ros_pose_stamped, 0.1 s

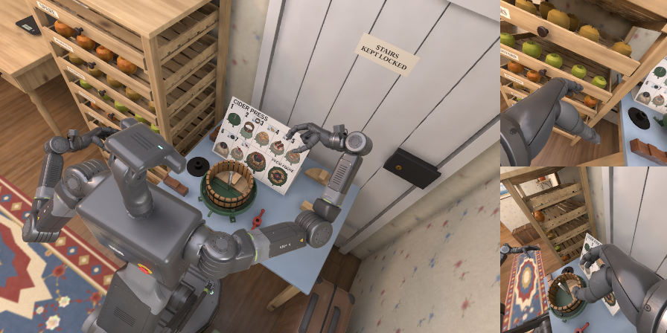R 484 -242 422, -48 60 -64, 78 63 0, 49, tips 15 14 124, 24 79 125, 6 79 125, -10 41 66, -21 39 59. L 282 436 145, 41 -71 -57, -86 -50 0, 96, tips 15 12 123, 21 -106 124, 4 -106 125, -13 -107 122, -28 -104 102. Base. Camera -195 -322 1225, 53 16 -83, 47 -87 13
right_pose: {position: {x: 0.4844, y: -0.2424, z: 0.4216}, orientation: {x: -0.391, y: -0.818, z: -0.182, w: 0.381}}
right_gripper: {position: 0.0495}
right_thumb: {thumb_x: 0.0150, thumb_y: 0.0144, thumb_z: 0.1239}
right_index: {index_x: 0.0236, index_y: 0.0786, index_z: 0.1252}
right_middle: {middle_x: 0.0061, middle_y: 0.0792, middle_z: 0.1253}
right_ring: {ring_x: -0.0097, ring_y: 0.0406, ring_z: 0.0664}
right_little: {little_x: -0.0215, little_y: 0.0385, little_z: 0.0592}
left_pose: {position: {x: 0.2816, y: 0.4362, z: 0.1447}, orientation: {x: 0.769, y: -0.442, z: 0.401, w: 0.230}}
left_gripper: {position: 0.0960}
left_thumb: {thumb_x: 0.0150, thumb_y: 0.0120, thumb_z: 0.1231}
left_index: {index_x: 0.0211, index_y: -0.1056, index_z: 0.1242}
left_middle: {middle_x: 0.0040, middle_y: -0.1062, middle_z: 0.1253}
left_ring: {ring_x: -0.0126, ring_y: -0.1069, ring_z: 0.1215}
left_little: {little_x: -0.0281, little_y: -0.1044, little_z: 0.1022}
base: {forward: 0.0000, left: 0.0000, turn_left: 0.000}

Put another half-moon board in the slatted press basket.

right_pose: {position: {x: 0.5095, y: -0.2620, z: 0.4010}, orientation: {x: -0.470, y: -0.779, z: -0.213, w: 0.355}}
right_gripper: {position: 0.0499}
right_thumb: {thumb_x: 0.0151, thumb_y: 0.0141, thumb_z: 0.1239}
right_index: {index_x: 0.0236, index_y: 0.0788, index_z: 0.1252}
right_middle: {middle_x: 0.0061, middle_y: 0.0787, middle_z: 0.1252}
right_ring: {ring_x: -0.0097, ring_y: 0.0406, ring_z: 0.0660}
right_little: {little_x: -0.0211, little_y: 0.0386, little_z: 0.0586}
left_pose: {position: {x: 0.2815, y: 0.4361, z: 0.1452}, orientation: {x: 0.768, y: -0.442, z: 0.401, w: 0.229}}
base: {forward: -0.0001, left: 0.0001, turn_left: 0.000}
